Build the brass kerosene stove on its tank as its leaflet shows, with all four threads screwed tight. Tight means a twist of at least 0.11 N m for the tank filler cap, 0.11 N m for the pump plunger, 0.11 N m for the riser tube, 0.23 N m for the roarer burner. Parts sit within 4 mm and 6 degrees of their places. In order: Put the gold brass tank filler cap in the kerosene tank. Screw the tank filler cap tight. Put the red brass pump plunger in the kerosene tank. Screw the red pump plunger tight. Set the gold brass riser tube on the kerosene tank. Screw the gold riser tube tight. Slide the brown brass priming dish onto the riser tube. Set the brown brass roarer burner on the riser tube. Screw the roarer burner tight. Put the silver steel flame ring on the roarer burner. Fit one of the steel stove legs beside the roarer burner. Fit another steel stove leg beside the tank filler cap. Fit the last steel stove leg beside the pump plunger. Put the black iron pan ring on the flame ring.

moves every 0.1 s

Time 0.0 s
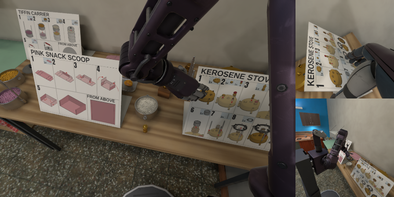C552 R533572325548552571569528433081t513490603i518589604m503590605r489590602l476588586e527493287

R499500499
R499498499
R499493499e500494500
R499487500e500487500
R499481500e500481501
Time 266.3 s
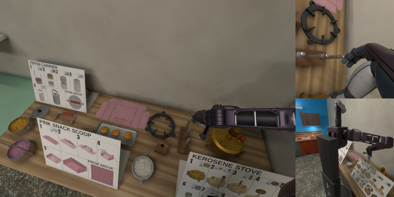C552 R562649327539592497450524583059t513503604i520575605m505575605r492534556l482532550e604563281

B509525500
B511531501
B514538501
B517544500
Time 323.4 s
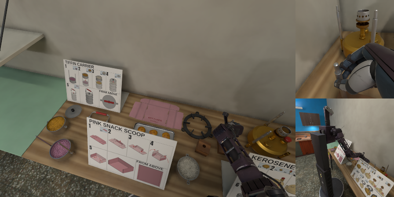C552 R616672342520569569596500472007t513527605i521547606m505546606r492534555l483533550e579617256

Rt502518494i498495497m499495497r500500497l500500498
Rm499494497
Rt502515495i498493498r500500498l501500498
Rr500500498l501500498
Rr500500498
hold
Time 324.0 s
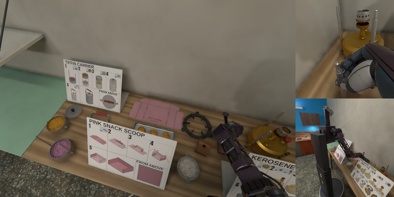C552 R616672342520569569596500472006t512530604i519549606m505547606r492534552l483533547e579617256

R499495500i499492497m500492496r500500498l500500498
R499486500
R499478500500499500500
R499475499500498500500r500501498l500501498
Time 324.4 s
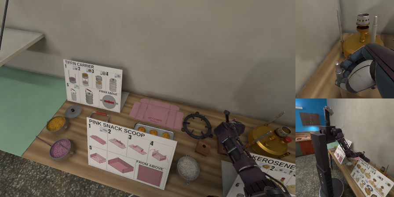C552 R615667342520569569596500473006t512530604i520548606m505547606r492533550l483533545e581616254

R500467498501495500500e521488487
R501457498502491500500e530481481
R502450498503489500500e533476480
R503446497503489500500r499501499l500501500e533472481
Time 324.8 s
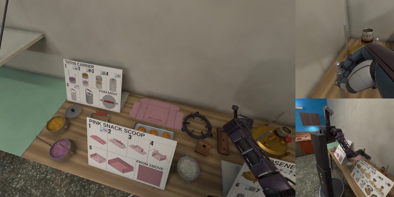C552 R616651341512568573598501483005t512530604i520548606m505547605r492534548l482534543e591610247

R504445495502490501500e532468482
R505445493502491501500e530465483
R509450489501493501500e528463481
R513457484501495500500e524464478
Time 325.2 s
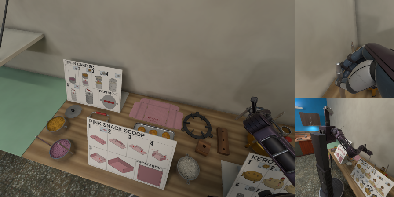C552 R618630338502566575600502495005t512530604i520548606m505547605r491535548l482535543e604596240

R519468477501496500500
R524481471501497500500
R528487465
R529485462500501501500
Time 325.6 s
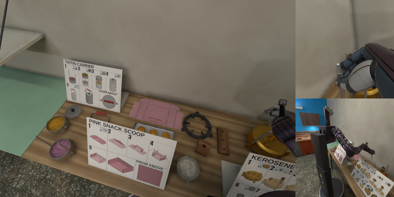C552 R628620327498565576600503500005t512530604i520548606m505547605r491535548l482535543e608587226

R525482467
R518482475500503500500e494498478
R509487486e494503488
R503494495e496504495
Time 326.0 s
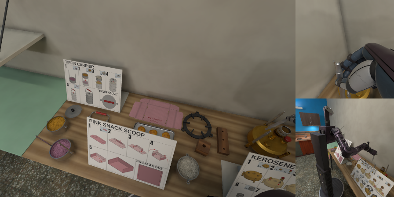C552 R636614316500565576600504497005t512530604i520548606m505547605r491535548l482535543e606585216

hold
hold
hold
hold
hold
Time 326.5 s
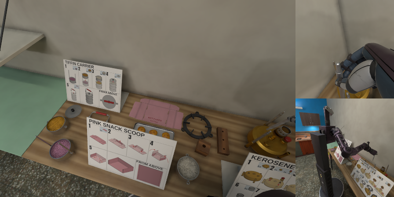C552 R636613316500565576600504497005t512530604i520548606m505547605r491535548l482535543e605586216

R498500501
hold
hold
hold
B500496500
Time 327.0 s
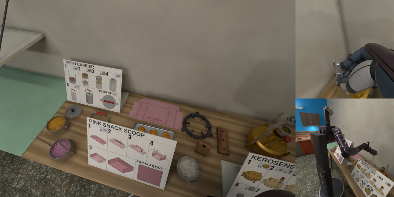C552 R636614316500565576600504497005t512530604i520548606m505547605r491535548l482535543e605586216

B502487500
B503475500
Rt504514496i498492497m500493497r500501499l500500499 B504463501
B505456501
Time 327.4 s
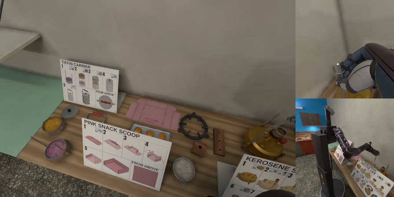C552 R637613316500565576600503497005t513530604i520548606m505547605r491535547l482535543e607586216

B506452501
B506454500
B505461500
B503470500
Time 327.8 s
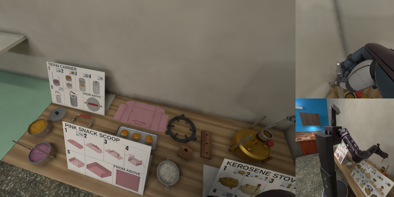C552 R636614316500565576600504497006t514529605i519548606m506547606r491536547l482535542e604586216

B502482501
hold
Rt502515495i499492497m499494497
hold
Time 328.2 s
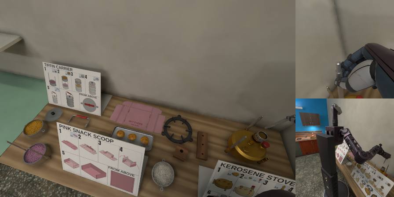C552 R635614316500565576600504497006t514529605i520548606m506547606r491536547l482535542e604586216

hold
hold
R509501501499504501500
R515501501497508501500
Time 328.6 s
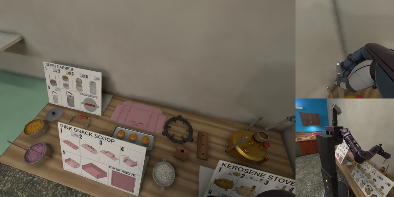C552 R637614316501566575600504495006t513530605i520548606m505547606r491536547l482535542e605586217

R523507499496513501500
R528514494495517502500e505500516
R526518484495519502500e502502509
R520519475495519501500e498505502
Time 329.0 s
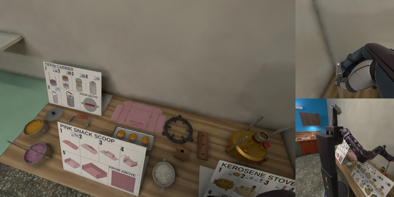C552 R649619313515570569596506473006t513530605i520548606m505547606r491536547l482535542e607586222

R512521470495519500500e494510498
R507525472496518500500e493513501
R503532480496519500500e493516508
R501539487496519500500e493519517
